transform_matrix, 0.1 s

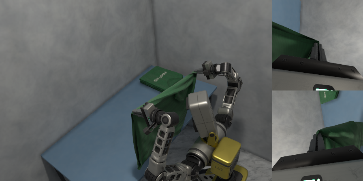R 294 -307 461, 91 0 -41, -41 1 -91, 3. L 295 312 593, 96 0 -27, 27 0 96, 3. Base. Camera -333 918 1404, 56 -56 -61, -77 -62 -13
right matrix: -0.004 -0.412 0.911 0.294 -1.000 0.005 -0.003 -0.307 -0.004 -0.911 -0.412 0.461; gripper: 0.003
left matrix: -0.003 0.270 0.963 0.295 1.000 -0.002 0.004 0.312 0.003 0.963 -0.270 0.593; gripper: 0.003
base: 0.000 0.000 0.000

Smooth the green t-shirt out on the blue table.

right matrix: -0.006 -0.410 0.912 0.294 -1.000 0.004 -0.005 -0.307 -0.002 -0.912 -0.410 0.452; gripper: 0.001
left matrix: -0.005 0.268 0.963 0.295 1.000 -0.002 0.005 0.311 0.003 0.963 -0.268 0.585; gripper: 0.000
